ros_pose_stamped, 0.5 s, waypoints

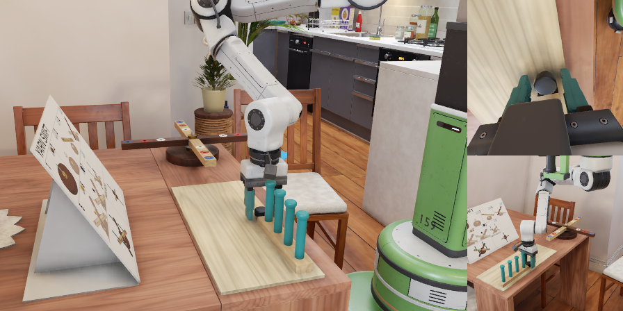R 630 114 26, 0 0 -100, -99 11 0, 49. Base. Camera 1037 975 485, -34 -88 -32, -93 36 2
pose: {position: {x: 0.6300, y: 0.1138, z: 0.0264}, orientation: {x: -0.668, y: 0.744, z: -0.001, w: 0.000}}
gripper: {position: 0.0487}
base: {forward: 0.0000, left: 0.0000, turn_left: 0.000}

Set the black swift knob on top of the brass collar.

pose: {position: {x: 0.6305, y: 0.1133, z: 0.0256}, orientation: {x: -0.667, y: 0.745, z: -0.001, w: 0.001}}
gripper: {position: 0.0237}
base: {forward: 0.0001, left: -0.0002, turn_left: 0.000}
